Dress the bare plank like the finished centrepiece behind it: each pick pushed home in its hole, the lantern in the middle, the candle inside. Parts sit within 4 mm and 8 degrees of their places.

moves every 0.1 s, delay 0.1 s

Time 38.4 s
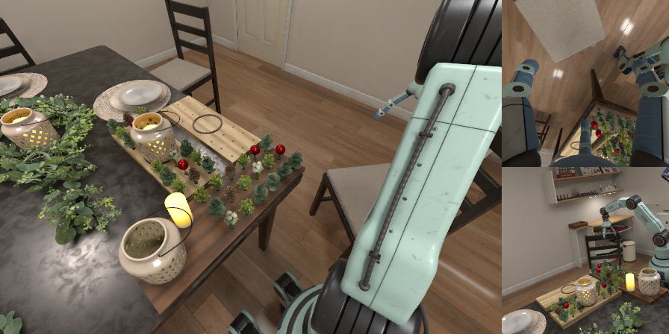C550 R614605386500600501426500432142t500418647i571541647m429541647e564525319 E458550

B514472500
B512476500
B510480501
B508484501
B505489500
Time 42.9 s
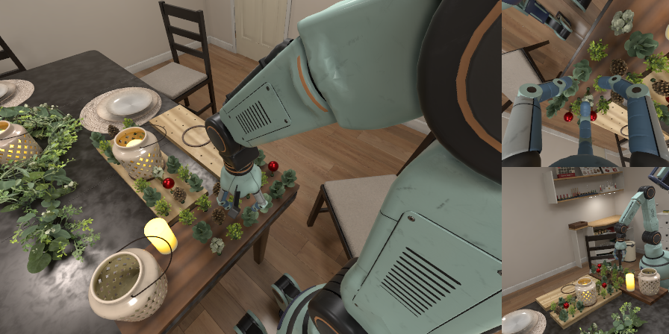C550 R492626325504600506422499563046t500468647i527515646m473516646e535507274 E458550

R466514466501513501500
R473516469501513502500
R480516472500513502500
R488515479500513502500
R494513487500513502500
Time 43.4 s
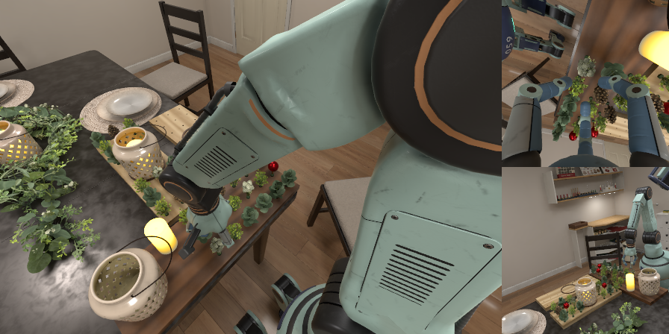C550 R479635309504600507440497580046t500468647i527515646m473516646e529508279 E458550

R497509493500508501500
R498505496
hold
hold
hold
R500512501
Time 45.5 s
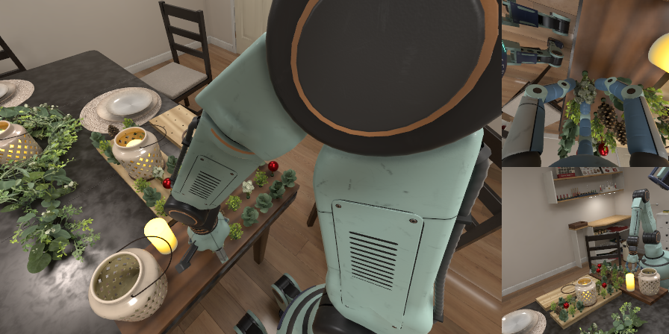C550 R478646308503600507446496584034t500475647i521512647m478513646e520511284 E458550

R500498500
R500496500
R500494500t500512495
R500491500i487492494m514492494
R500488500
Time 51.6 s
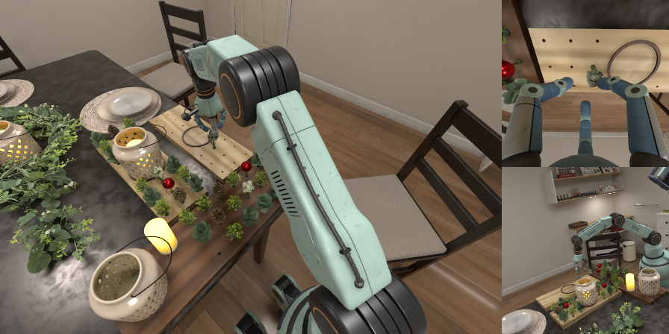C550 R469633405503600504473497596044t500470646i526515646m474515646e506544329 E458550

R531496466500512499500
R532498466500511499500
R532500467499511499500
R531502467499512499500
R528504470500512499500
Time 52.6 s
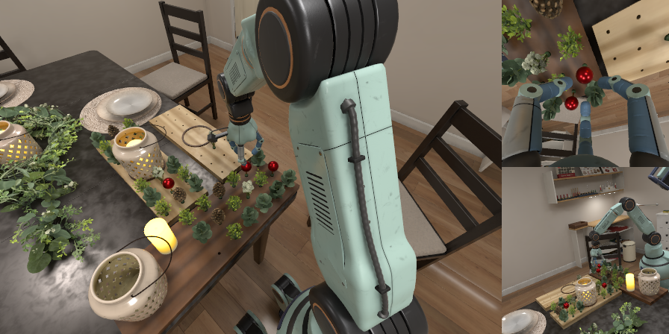C550 R495636378507600503513496599045t500469646i526515646m474515646e518523311 E458550

R501503500
hold
hold
hold
R499509501
R498518502
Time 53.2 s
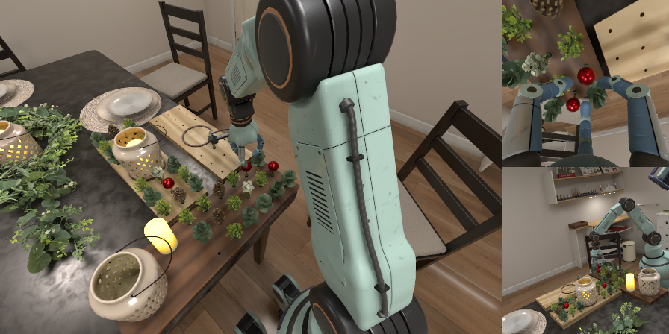C550 R495638378506600503513496599045t500469646i526515646m474515646e517523312 E458550

R498522502
R499520501
R500516500
R500511500
hold
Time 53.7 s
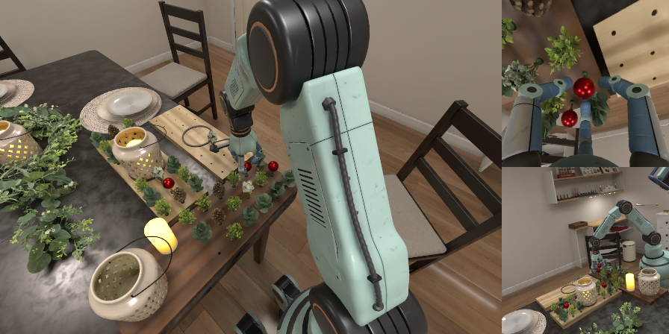C550 R495648379506600503513497599045t500469646i526515646m474515646e515527317 E458550

R500501500
Rt500504500i497498500m503498500
hold
Rt500504501i497498501m503498501
Rt500504500i497498500m503498500
Rt500505500i497498500m503498500
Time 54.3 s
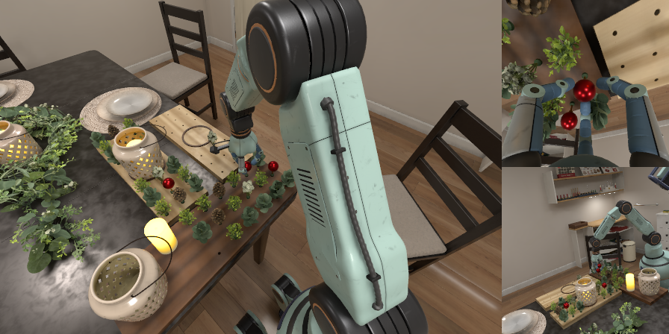C550 R495648379506600503513496599038t500473647i524513646m476514646e515528317 E458550

Rt500503500i496498500m501499500
Rt500500499i496498500
Rt500504498i496498498m505497498
Rt500510496i491495495m511493495
Rt500511496i490494495m513493494
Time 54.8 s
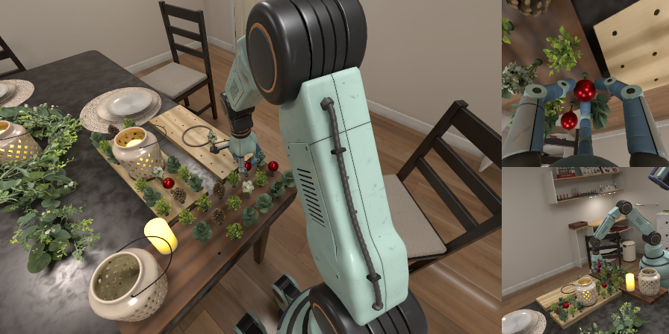C550 R495648379506600503513496599034t500475646i521512646m477513647e515528317 E458550

Rm512493495
R500498500
R500496500t500509497
R500493500
R500491500
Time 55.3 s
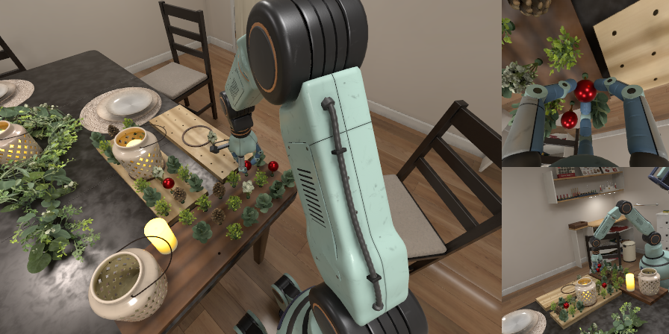C550 R495647379506600503513496599033t500476646i521512646m478513646e515527316 E458550

R500488500
R500485500500499500500
R497479503500494500500
R492474509500489500500
R483477519500487500500
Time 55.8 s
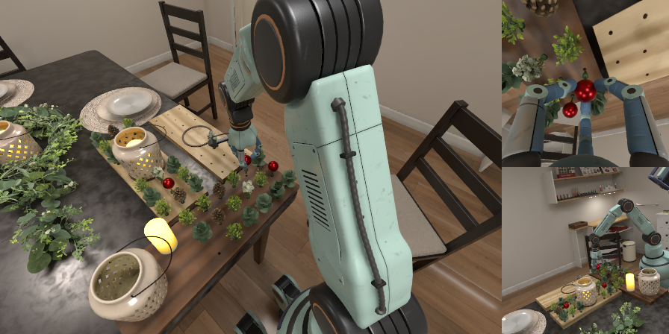C550 R494638380506600503507496600033t500476646i521512646m478513646e517524313 E458550

R475485528500486500500
R470493533500486499500
R469499534500486500500t500510496i489494495m512492495
R472504531500487500500
R476507526500487500500t500509497i490494496m511492496
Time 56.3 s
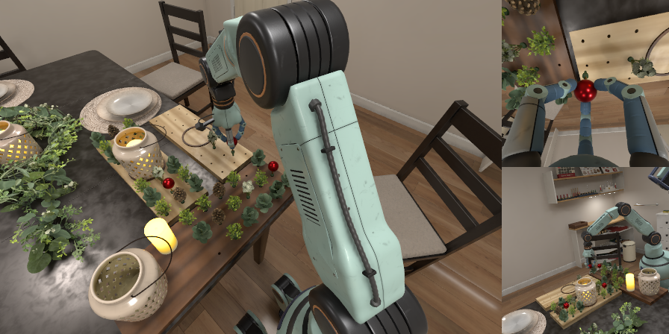C550 R480632395505600504481497598033t500476646i521512646m478513646e510535323 E458550

R483509519501486501500t500510496i489493495m513491494
R489510512501487501500t500511496i488493495
R495508506t500512495i487492494m514490493
R498505502500498500500
R500503500
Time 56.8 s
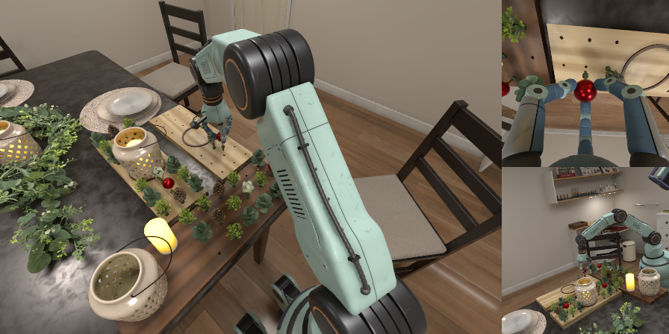C550 R472636403504600506462496593032t500476646i520512646m478513646e507541328 E458550

hold
hold
hold
R499507499501500500500
R499513498502500500500
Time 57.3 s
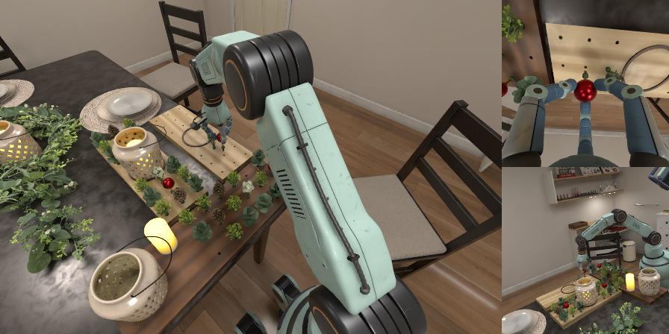C550 R472638403504600506462496592032t500476646i520512646m478513646e506541328 E458550

R500512498
R500507500
R500505501
R500505501
R500505501
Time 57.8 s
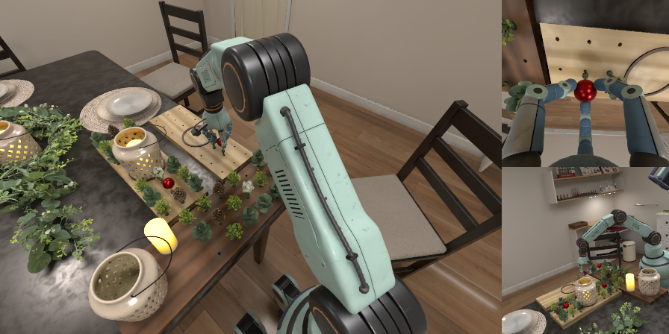C550 R472643402504600507462495592032t500476646i520512646m478513646e506543329 E458550

R500505500
R500506500
R500508500
R500510500t500513495i486491493m516490492
R500511500
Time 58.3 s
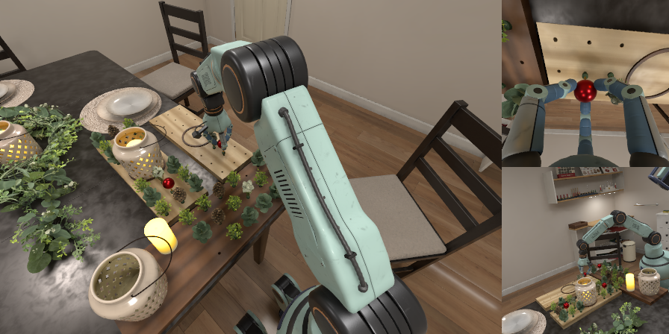C550 R472646403504600507462495592032t500477646i520512646m478513646e505544330 E458550

R500510500
R500507500
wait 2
R500502500t500507498i493496497m508494497
R500500500t500501500i500500501m501500500
R500498500t500498500i502501500m498501500
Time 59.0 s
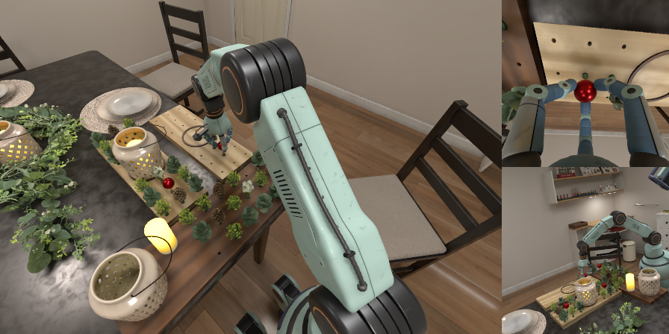C550 R472647402504600507462495592033t500476646i521512646m478513646e505544330 E458550

R500494500t500496500i503502500m497502500
R500486500
R500477499t500497500m499500500
R498471490500504500500t500498500i502501500
R496468478500508500500t500494500i506503501m495502501
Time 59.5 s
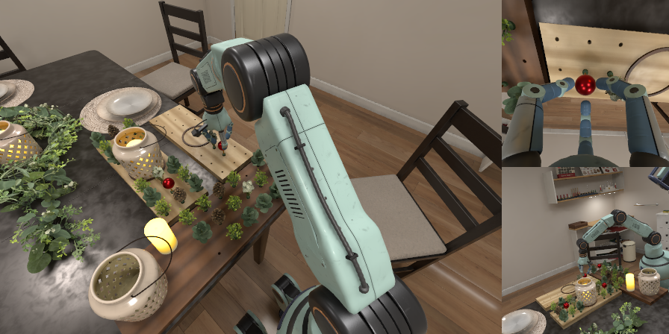C550 R472640402504600507463495593040t500472647i524514646m475515646e507540326 E458550

R494476466500510500500t500493500i507504501m494503501
R493486457500510500500t500494500m494503500
R491494452499510500500
R491497450499510500500
R492500451499510500500
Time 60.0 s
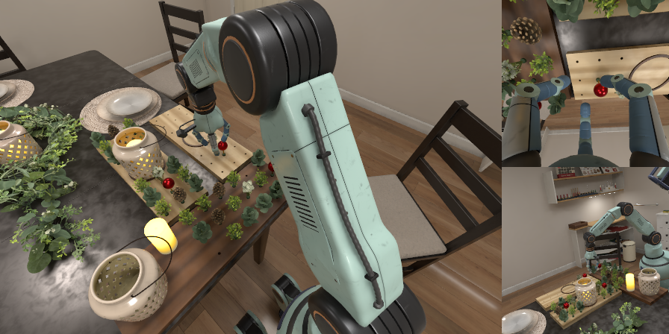C550 R469631380505600507481495598055t500465647i531517647m469518647e509526311 E458550

R492501452499510500500
R491503452499510500500
R492504452499509500500
R493505457499509500500
R494507464499510500500
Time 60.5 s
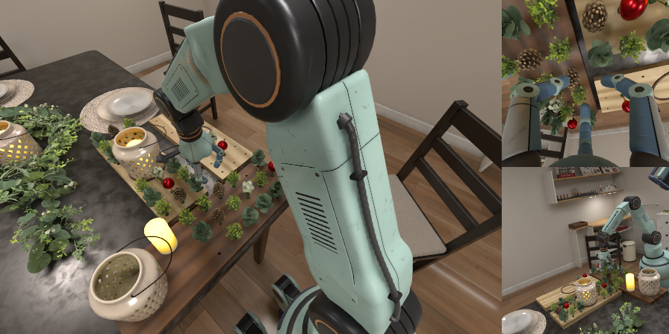C550 R465632354506600505499495600055t500464647i531517647m469518646e511519299 E458550

R495508475499510501500
R497508484499509501500
R499507491
R499505497
hold
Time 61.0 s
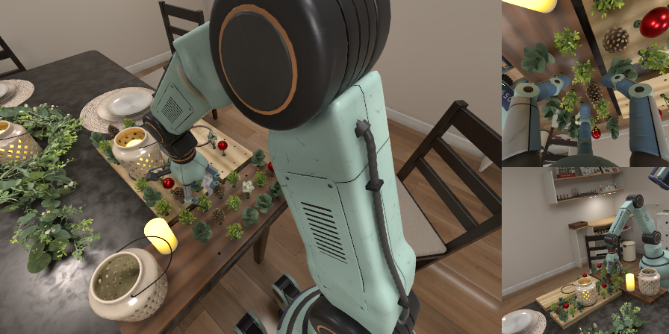C550 R463636343506600503513496599055t500464647i531517647m469518646e510519297 E458550

R500501500
hold
hold
R500511499
R499522497
R499527498
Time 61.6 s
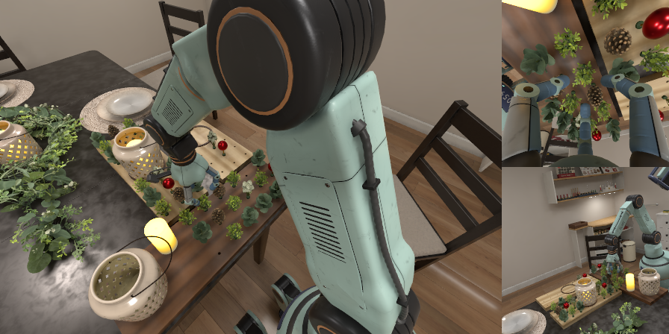C550 R463640343506600503513496599055t500464647i531517647m469518646e508520299 E458550

R499526500
R500520500
R501514500
R501506500
R500502500
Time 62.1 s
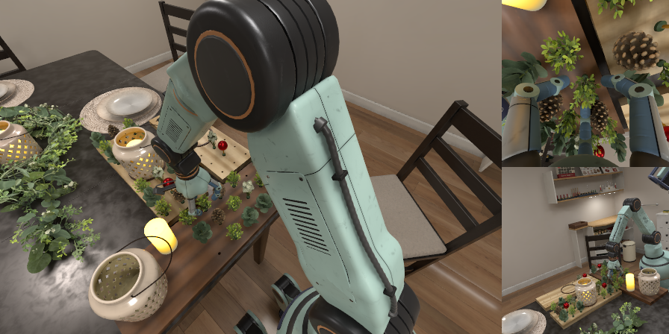C550 R463650342506600503513496599055t500464647i531517647m469518646e504524302 E458550

hold
Rt500505500i495498500m504498500
hold
Rt500505500i495497500m504498500
Rt500505500i495497500m504498500
Rt500505500i495497500m504498500
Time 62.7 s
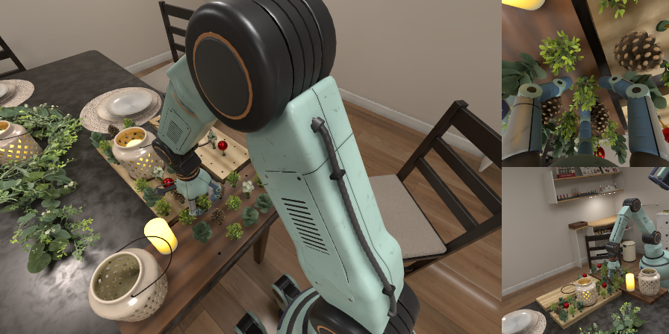C550 R463650342506600503513496599046t500470647i526515647m473516646e504524302 E458550

Rt500505500i495497500m504498500
Rt500504498i494496497m505497498
Rt500509496i488493494m512493495
R500500500t500513494i483490491m517490492
R500498500
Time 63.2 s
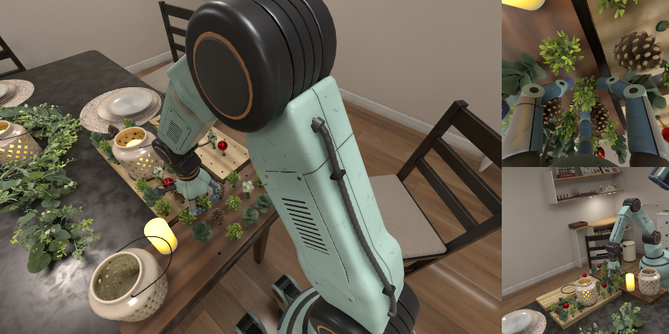C550 R463650342506600503513496599040t500472646i523514646m475515646e504524302 E458550

R500496500i484491493
R500494500
R500491500
R500488500500501500500
R500484500500502500500
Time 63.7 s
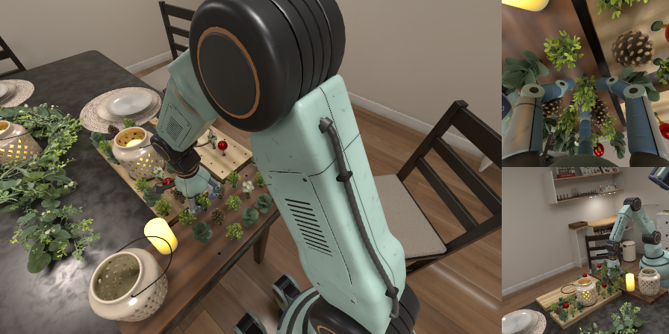C550 R463646342506600503513496599040t500473646i523514646m475515646e506522301 E458550

R500477502500505500500
R499470505500509499500
R496464516500511499500
R494462529500512500500
R493469541500512500500
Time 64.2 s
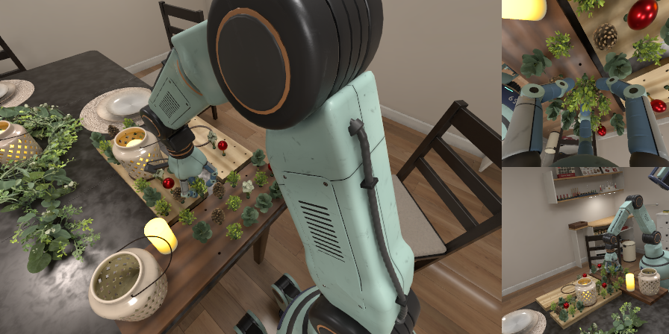C550 R461629349507600502529496596040t500473646i523514646m475515646e510519298 E458550

R491480549500512500500
R489490553500511500500
R489495555500511500500
R490501554501511500500
R490505554501512500500
